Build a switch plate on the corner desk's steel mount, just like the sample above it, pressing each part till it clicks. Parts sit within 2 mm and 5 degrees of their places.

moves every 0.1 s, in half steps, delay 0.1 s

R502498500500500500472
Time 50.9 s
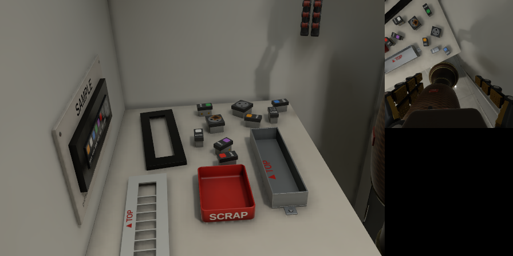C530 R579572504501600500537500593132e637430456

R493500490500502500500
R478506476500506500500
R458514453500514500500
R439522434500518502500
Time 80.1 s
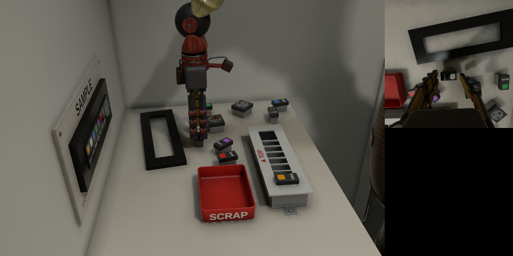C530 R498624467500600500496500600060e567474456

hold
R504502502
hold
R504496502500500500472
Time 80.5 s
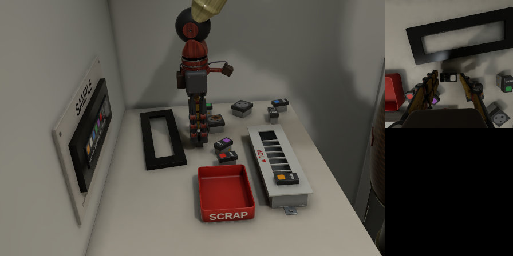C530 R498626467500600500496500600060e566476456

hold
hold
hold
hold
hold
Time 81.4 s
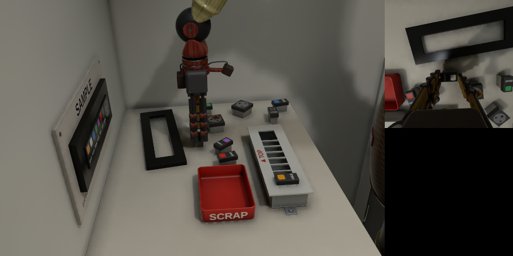C530 R498626467500600500496500600046e566476456

hold
hold
R502476500
R504454500
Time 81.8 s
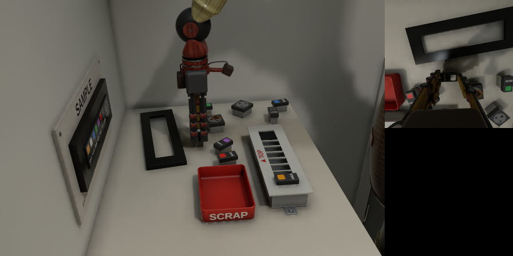C530 R498626467500600500496500600046e566476456

R504426498500498502500
R513418491500492500500
R530426470500472500500
R550448444500452500500
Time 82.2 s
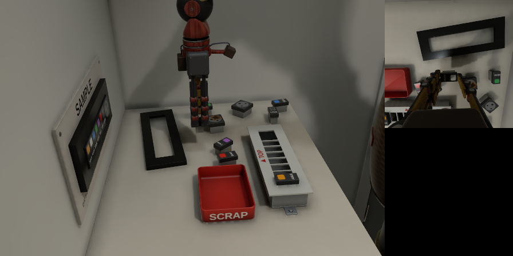C530 R499612465499600500492500600046e572468455

R570474423502434498500
R578490412502426498500
R584498410500422498500
R582498410498422500500
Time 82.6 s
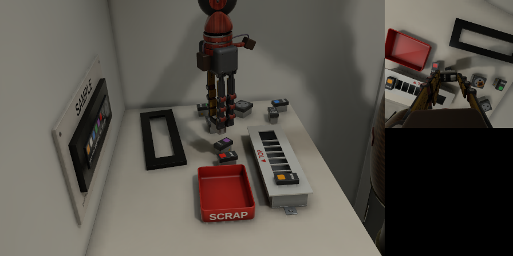C530 R513608449500600501448499585046e581459447

R582498412498422498500
R582498410500422498500
R582498410500422498500
R580498412500424500500
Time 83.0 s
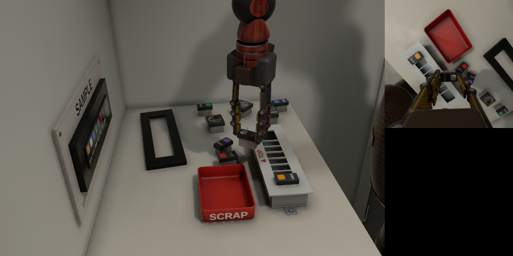C530 R529608431500600501411499545046e590453438

R570498423498432498500
R560502437498444498500
R539510459498464498500
R520516478498480500500
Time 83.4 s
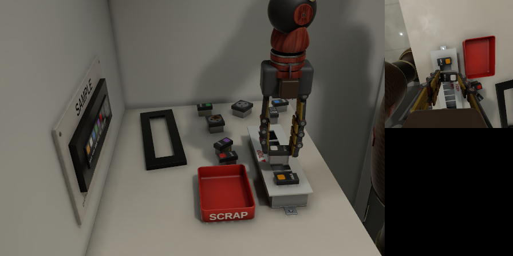C530 R542608416500600501400500502046e597450430

R507512491
hold
R504496500500500500500
hold
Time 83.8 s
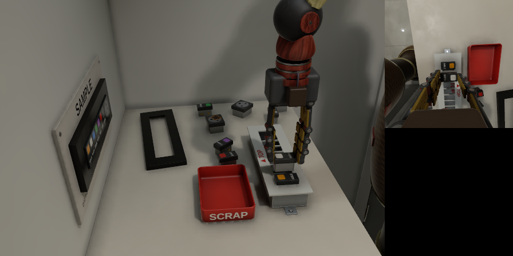C530 R543611414500600501400500496046e597451428

hold
hold
hold
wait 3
R502502502
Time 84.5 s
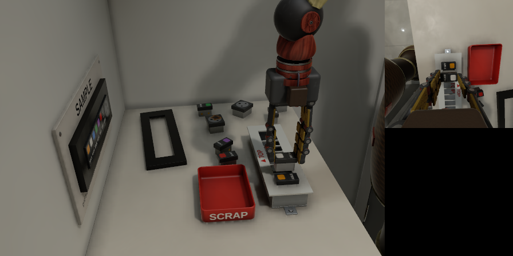C530 R544611414500600501400500496046e597451428

R504508504
R504516504
R502520502
R502524500
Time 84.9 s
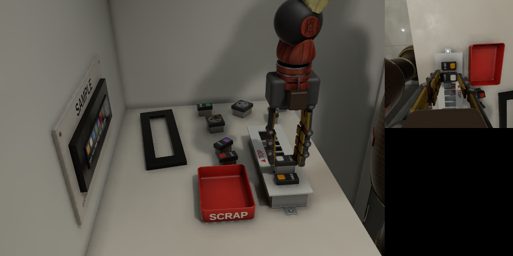C530 R544613414500600501400500496046e595452428

R504524500
R504524502
R504524502
R502524502
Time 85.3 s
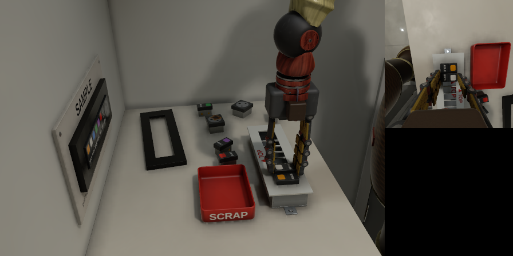C530 R544619414500600501400500496046e592456426

R502522502
R502520502
hold
hold
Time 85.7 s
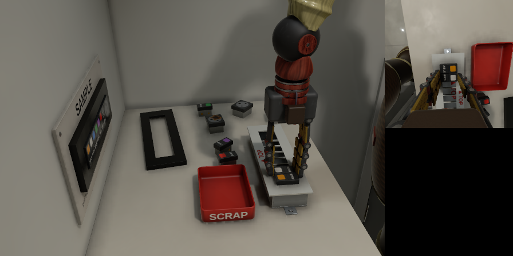C530 R544620414500600500400500496046e590457426

R502508502
R502496500
hold
R502498500500500500514
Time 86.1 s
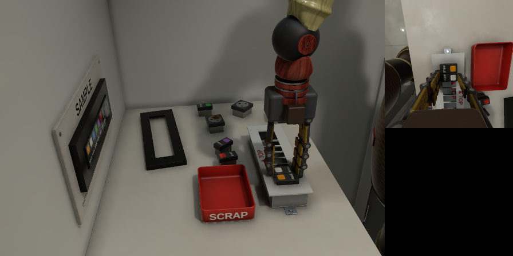C530 R544620414500600500400500496046e590457426

hold
hold
hold
R504496502
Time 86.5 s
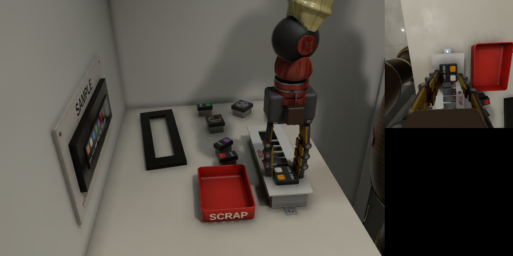C530 R543620414500600501400500496054e590457426

hold
R504492502
R502474502
R503456508500506502500
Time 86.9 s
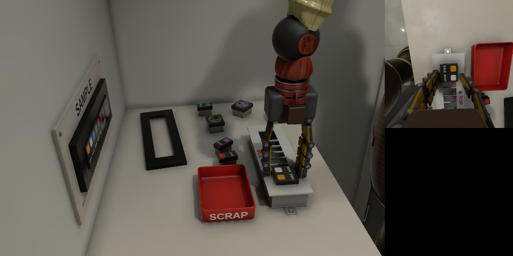C530 R544620414500600501400500496060e590457426

R508450531500528502500
R515460561500554500500
R516476585500572498500
R515488593500580500500
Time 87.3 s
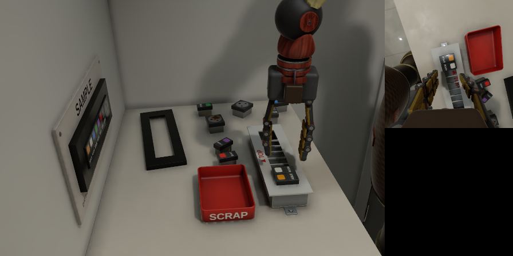C530 R545611422500600500402499521060e597451431

R519498595500584500500
R519498595500584500500
R521498597500584500500
R519498597502584500500
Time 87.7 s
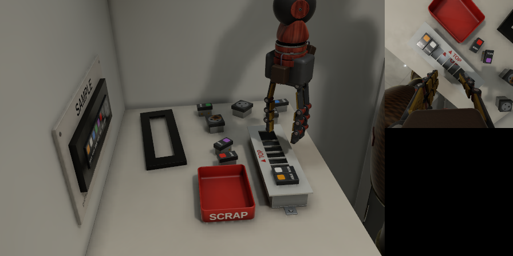C530 R549611441500600499430500571060e599449441

R519498597502584500500
R519498595502584500500
R519498595502584500500
R519498597502584500500
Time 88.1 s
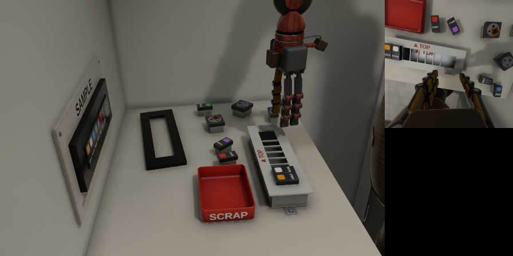C530 R552611460500600500482500598060e601449451

R519498597500584500500
R519496597500586500500
R519496597502586498500
R519498597502584498500
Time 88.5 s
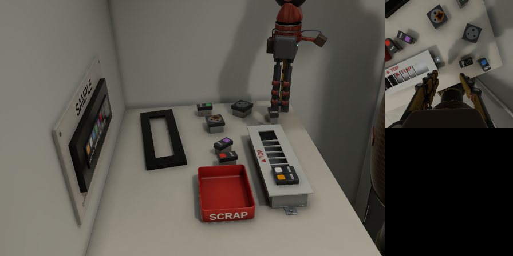C530 R556611479499600499540501591060e603449461

R517498597502584500500
R517498595502584500500
R517500591502580500500
R516506583502572500500
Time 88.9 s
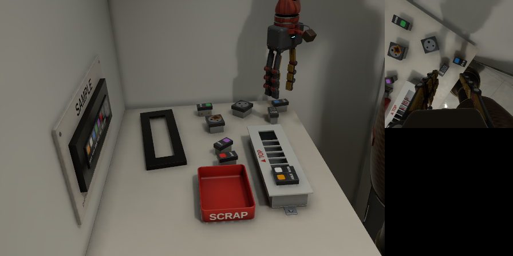C530 R559611498500600499584501554060e604450470

R513524563502554500500
R509542539502534500500
R505546518502516498500
R500536506502506500500
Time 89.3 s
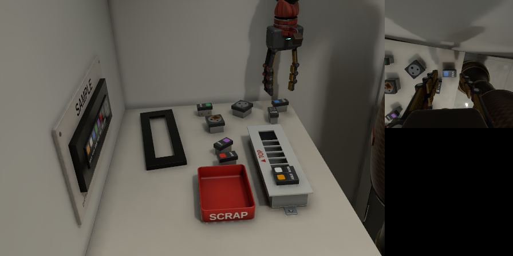C530 R561617510500600499597500522060e603454479

R500518500
hold
hold
hold
